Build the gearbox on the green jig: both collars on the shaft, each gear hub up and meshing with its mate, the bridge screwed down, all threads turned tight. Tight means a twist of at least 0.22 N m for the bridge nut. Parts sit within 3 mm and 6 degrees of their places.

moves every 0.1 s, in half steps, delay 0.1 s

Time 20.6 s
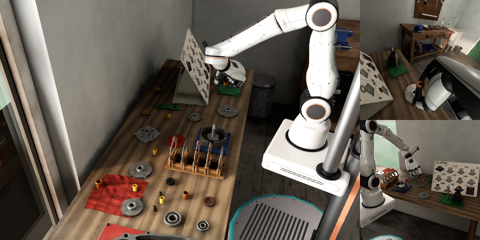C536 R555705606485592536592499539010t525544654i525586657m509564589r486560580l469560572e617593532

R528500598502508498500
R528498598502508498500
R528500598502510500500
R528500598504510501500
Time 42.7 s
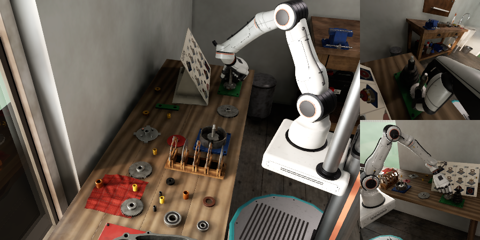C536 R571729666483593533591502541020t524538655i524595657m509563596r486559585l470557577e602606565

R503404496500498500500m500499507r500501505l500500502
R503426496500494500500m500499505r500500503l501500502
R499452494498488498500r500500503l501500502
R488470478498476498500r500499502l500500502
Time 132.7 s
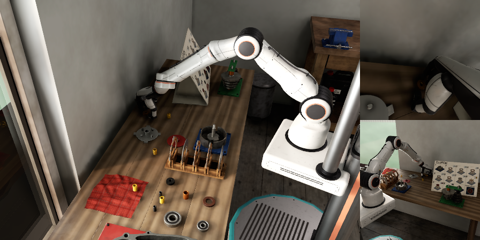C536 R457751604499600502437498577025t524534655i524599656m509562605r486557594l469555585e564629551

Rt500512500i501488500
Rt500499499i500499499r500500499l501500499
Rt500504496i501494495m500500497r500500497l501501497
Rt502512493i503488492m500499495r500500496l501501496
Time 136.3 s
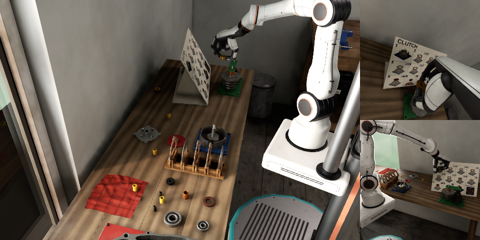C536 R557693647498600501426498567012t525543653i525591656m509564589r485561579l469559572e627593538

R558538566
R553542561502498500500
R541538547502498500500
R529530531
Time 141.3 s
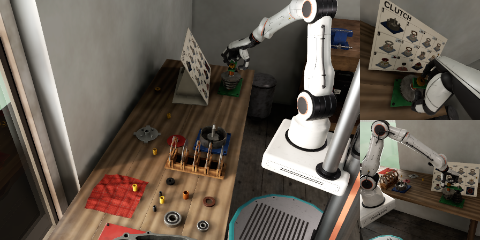C536 R574714663498600501424498565029t523534655i523606658m509562601r486558588l469556580e625598558

R458500544i501490497r500500503l500500502
R448500518i500496499r500500503l500500502
R464498482i500501500l500499502
R464496470r500499502l501499501
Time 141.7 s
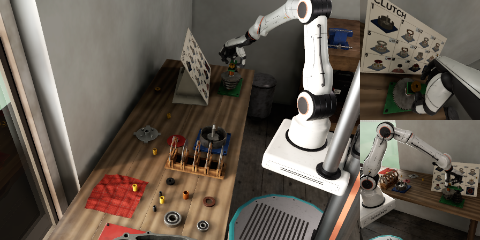C536 R570715669499600501424499565027t521531655i524597656m509561605r486558593l469556584e623600564

R460498473t503504500r500499501
R496498463t504506499
R544498455t502506498
R552498478t500502499
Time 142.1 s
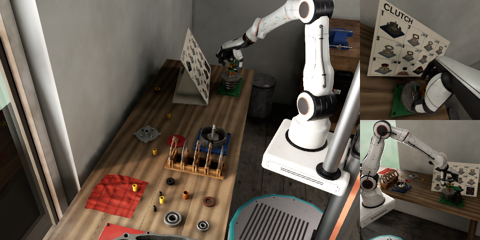C536 R568714662499600501424498565025t524534655i524599656m509562605r486557594l470555584e623598559

R534498514t499499500
R538502529
R543502523i499494499
R505500533i500491499
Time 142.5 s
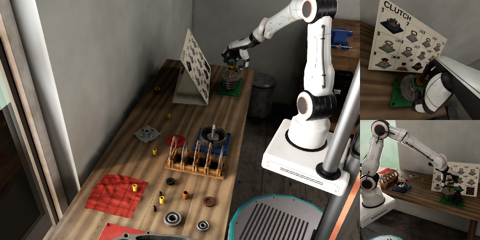C536 R576714664498600502424498565028t524534655i523607657m509562605r486557594l470555584e625598558

R458500544i501490499
R448500520i500496499
R466500482i500501500
R464496470
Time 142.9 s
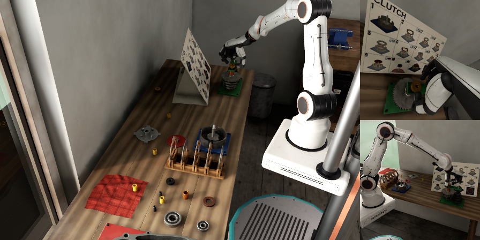C536 R570715669499600501424499565026t521531655i524597656m509562605r486557594l470555584e623600564

R460498473i500502500
R496500463t503506498
R544500455i500501500
R552498478
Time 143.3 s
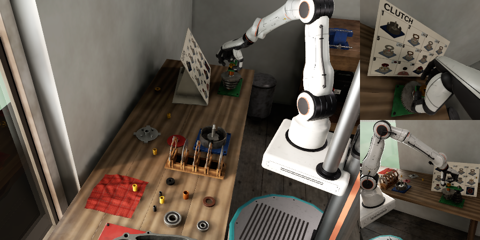C536 R568715662499600501424498565025t524534654i524599656m509562605r486557594l470555584e623598559

R536498514t500499500
R538500529
R542500525t499499501i499495499
R503500533i500491498
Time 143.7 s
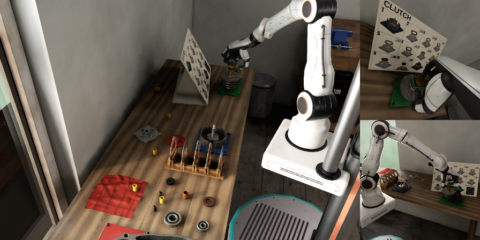C536 R576714664498600501424498565029t524534654i523607658m509562605r486557594l470555584e625598558

R459500542i501490498
R448500518i500497499
R466498484i500501500
R464496472
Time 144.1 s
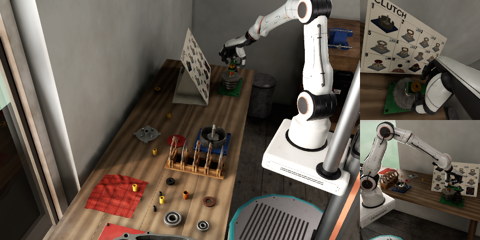C536 R570715669499600501424499565027t521531655i524597656m509562605r486557594l470555584e623600564

R460498475
R496498463t504506498
R544498455t502507498
R553498476t501502499
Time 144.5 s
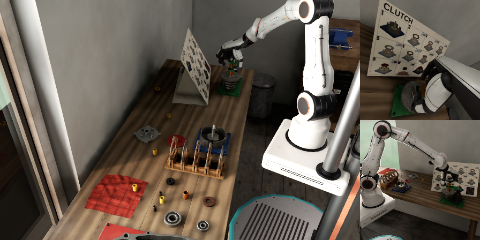C536 R568715662499600501424498565025t524534655i524599656m509562605r486557594l470555584e623598559

R534498514t499500500
R538502529t499499500
R545502524
R505500533i500492499
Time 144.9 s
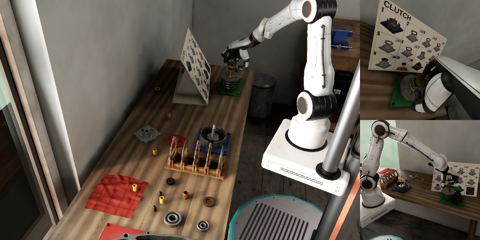C536 R576714664498600502424498565028t524535654i523607657m509562605r486557594l470555584e625598558

R457500541i501490498
R448500518i500497499
R466498484i500501500
R464496472
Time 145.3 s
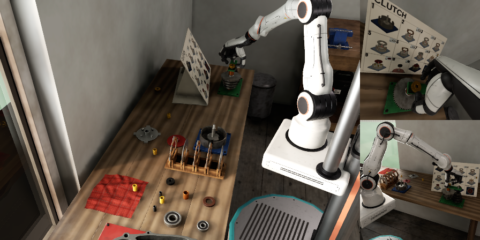C536 R570715669499600501424499565027t521531655i524597656m509562605r486557594l470555584e623600564

R460498475
R496498463t504506498
R544500455
R552498478t500502500
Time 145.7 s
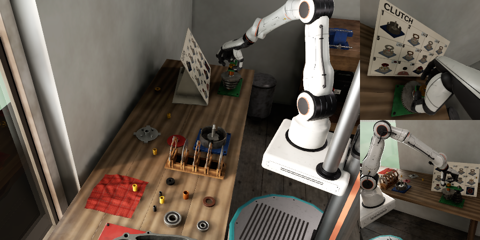C536 R568715662499600502424498565024t524534654i524599656m509562605r486557594l470555584e623598559

R534498514t499499500
R538500529
R544502526
R505502533i500491498
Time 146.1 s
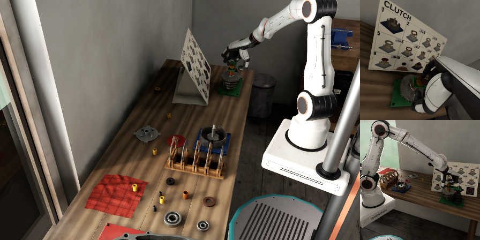C536 R576714664498600502424498565029t524534654i523607658m509562605r486557594l470555584e625598558

R458500544i501490498
R448498518i500497499
R466498482i500501500
R464496470t502502501
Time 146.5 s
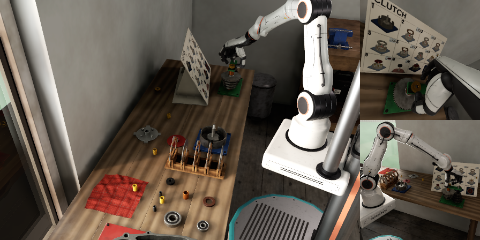C536 R570715669499600501424499565026t521531654i524597656m509562605r486557594l470555584e623600564

R460498475t503503500
R496498463t503505499i500501501
R544498455t502506499
R552498478t500502499
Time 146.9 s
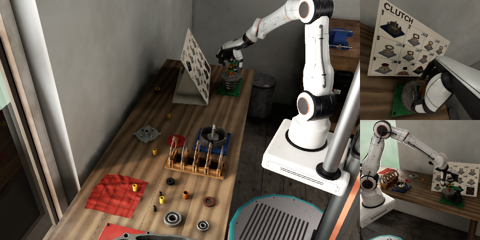C536 R568715662499600501424498565025t524534655i524599656m509562605r486557594l470555584e623598559

R534500516t499500500
R538502529t499499500
R547502524i499495498
R524500528i500492497
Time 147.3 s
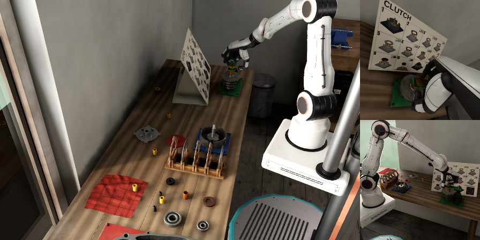C536 R576715664498600502424498565028t524534655i523607658m509562605r486557594l470555584e625598558

R490500535i501490497
R481500527
Ri500500501
Ri500502501
